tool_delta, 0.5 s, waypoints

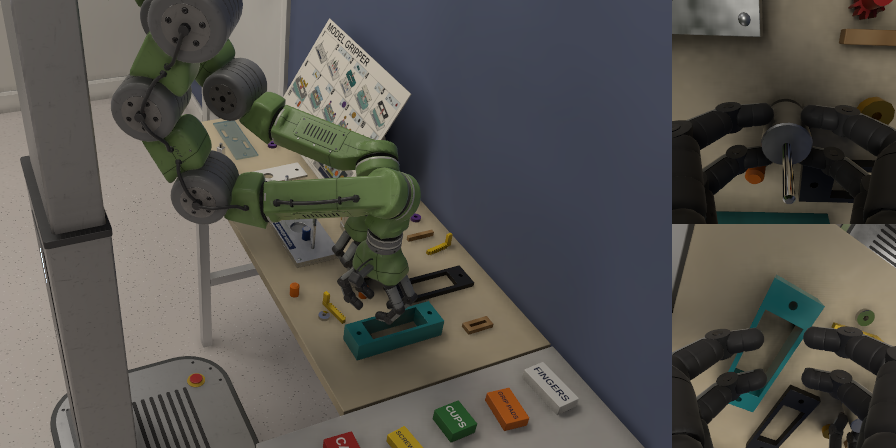R 142 965 1027, 0 100 0, -82 0 57, 28, tips 18 -21 131, 18 22 131, -18 22 131, -18 -22 131. L 134 1027 1215, 0 100 0, 90 0 43, 19, tips 18 19 129, 18 -16 130, -18 -14 130, -18 17 131. Base. Camera 1050, 5 60 80, 100 -8 0

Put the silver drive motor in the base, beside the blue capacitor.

R500499500500500499499t500500499i500500499m500500500r500500500 L545499430500500498485t500496498i500511494m500509495r500488493 B500500500
